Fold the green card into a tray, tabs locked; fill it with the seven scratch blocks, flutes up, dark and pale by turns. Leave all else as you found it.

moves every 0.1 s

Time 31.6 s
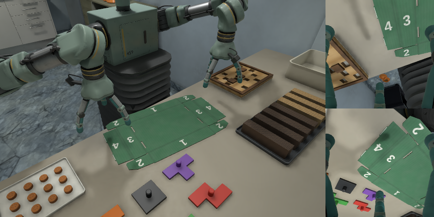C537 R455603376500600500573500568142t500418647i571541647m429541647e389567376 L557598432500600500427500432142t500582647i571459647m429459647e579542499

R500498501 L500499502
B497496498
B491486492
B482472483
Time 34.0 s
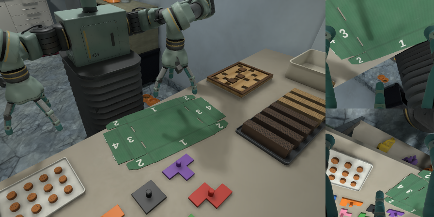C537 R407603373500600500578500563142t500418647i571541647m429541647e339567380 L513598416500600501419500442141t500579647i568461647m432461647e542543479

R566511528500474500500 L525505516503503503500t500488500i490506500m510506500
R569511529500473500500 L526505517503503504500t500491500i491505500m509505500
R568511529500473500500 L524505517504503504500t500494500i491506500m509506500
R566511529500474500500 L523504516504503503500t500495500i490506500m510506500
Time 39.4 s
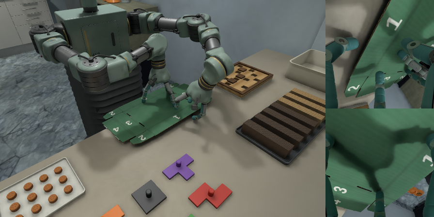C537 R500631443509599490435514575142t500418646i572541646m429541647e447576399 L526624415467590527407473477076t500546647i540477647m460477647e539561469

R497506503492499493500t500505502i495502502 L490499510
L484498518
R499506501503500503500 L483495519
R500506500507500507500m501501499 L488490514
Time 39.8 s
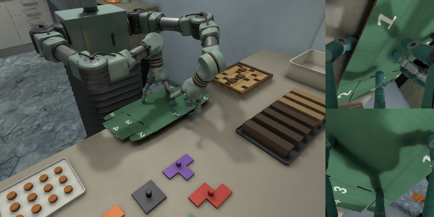C537 R500631443512598486436519574142t500418647i571542647m428542647e447574399 L522624420467590527406473477076t500546647i540477647m460477647e543560473

R500505499512500510500i495500501 L489485512
R500505499513500511500 L487481514
R500505499511500509500 L482482519i495503500
R499506500m500499500 L479486522i490506500
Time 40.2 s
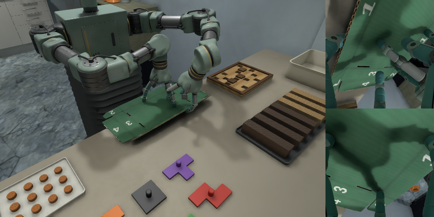C537 R500631443503600497435504576142t500418647i569543647m430542646e447576399 L518619425467591527406473477085t500546647i552470647m460477647e545558478

Ri498499501 L478494524i486508499
Rm500499501 L478501523i480512499
R499506499503500503500 L480508520i477514498
R499505498503500502500t500501500i497495502m500498501 L483512516i476515498
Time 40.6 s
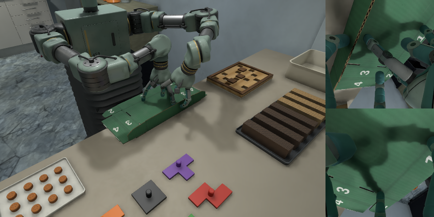C537 R500631444501600499434502575142t500421648i570545646m429543646e447576399 L512620431468591526406474477083t500546647i549471646m460477647e549558484

Rt500499500m500497501 L488511511i476515498
Ri497494502 L494506505i477515498
Rt500499500i497493503m500497501 L504495495i477516497
Rt500498500i498493503m500497501 L514487483i478515497
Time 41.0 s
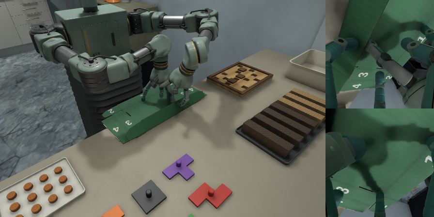C537 R500631444501600499434501575142t500421648i570544646m429542646e447576399 L512620432468591526406474477072t500546647i535480645m460477647e549559484

Ri498492503 L525491471i482512497
R499504498t500498499i498491502m500497501 L530498464i491506499
R499495498t500498499 L526486469i497502500
R500485498t500498499i498491502 L517467479i503499502
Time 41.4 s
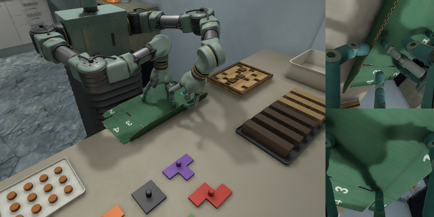C537 R500630443500600500434500575142t500418647i570539647m429540647e447576399 L522617420467590528407473477063t500546647i524487644m460477647e543557475

R499483499 L507464490i513492503
R498487501500500500500i501501500m501501500 Li514491502
Ri502505498m500502499 Li512492501
Ri502506498m500502499
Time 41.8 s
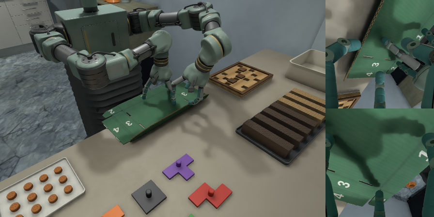C537 R500626443500600500434500575142t500418647i570538648m429540647e447573398 L523609419467590527407473477074t500546647i538478646m460477647e541551473

hold
hold
hold
hold
R498499500 L497498501
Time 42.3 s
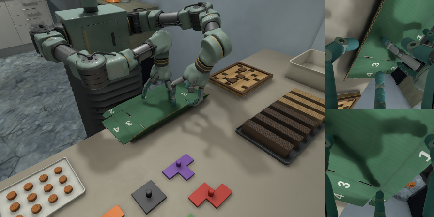C537 R500627443500600500434500575142t500417647i571541647m429541647e447573398 L523610419467590527407473477075t500546647i539477646m460477647e541551473

Rt500501500
hold
L498499500
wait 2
R489496500498509497500t500508500i493496500m507496500 L487500499500489493500t500508500i508496500m493496500
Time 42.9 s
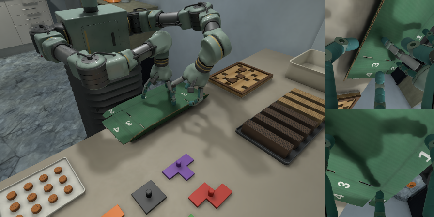C537 R500627443500600500434500576142t500419647i571541647m429541647e446573398 L523610419467590527407473476076t500546647i540477646m460477647e541551473

R480494501495517495500t500512500i490494500m511494500 L475502497501477486500t500517500i515491500m486492500
R472492501494524492500t500511500i490494500m510494500 L465503495500467481500t500522500i520488500m480489500
R470492501493526491500t500508500i491495500m509495500e489506490 L461503495499463480500t500517500m485491500e502512498
R469492501494528490500t500506500i491495500m510495500e489505490 L460503494497460480500e501522494
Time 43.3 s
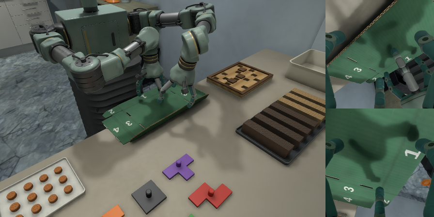C537 R491624443508599491459511590118t500432647i558533647m442533647e443574395 L512611417480596517418493443120t500569647i559466647m441466647e542552475

R468493501494529489500t500505500i490495500m510494500e491498491 L459506494496458481500e498523490
R467492501495531488500t500505500i491495500m509495500e491486491 L459511494494456482500e494520486
R465491501496532487500t500507500i491494500m509494500e492478493 L458517494493456483500e489516481
R462492501496534484500t500508500i490494500m510494500e494473495 L467532496494466488500e491526483
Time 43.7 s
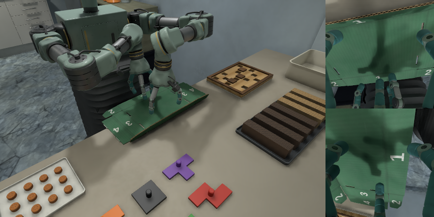C537 R480622443518596480497521598096t500440647i547527647m453527647e440571392 L498616414497600503458501409123t500570647i560465646m440465647e541559471

R460495501497535483500t500508500i492495500m508495500e497476498 L480548497496480493500e494536488
R469512498498529485500t500508500i496498500m504498500e499496500 L493550500
R483531495499521489500t500508500i497499500m502499500e498518497 L499538500e500521498
R500534488500511494500t500503500i499500500e493524492 L500520501e501514500
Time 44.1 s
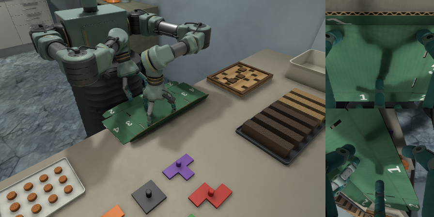C537 R471625442526592471530521593082t500449647i541524647m459524647e440567392 L495630414500600500468500405124t500570647i560465646m439465647e539569468

R511519482t500503499i490494498m510494498e486515488 Le500508500
R513497483i499499500m501500500 L500509501500500500500
R508485490t500507499i493495499m507496499 Li501501501
R505477495t500503500i501500500m496502500 Lm500502501
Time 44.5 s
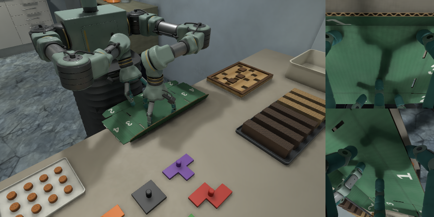C537 R474629437527591470535520592076t500453646i542525647m463521646e437570389 L495630413500600500468500405125t500570647i560464646m439463646e539570468

R506472494m497502500 Lt500500499
R509472490 Li501502501
R512474486i493496499 Lm501503501
R515480483i491494499
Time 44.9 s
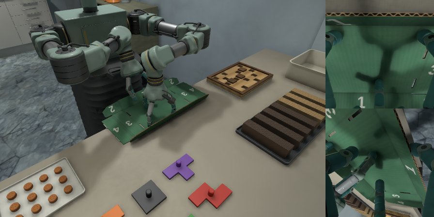C537 R477620434527591469535521592083t500454646i549529647m461523646e434564388 L495630413500600501468501405125t500570646i560464647m439464646e539569467

R518486480i488492498 Li501503501
R520494478i485490498 Lm500503501
R520502478i482490498 Lt500499501m500503501
R518509481i480489498
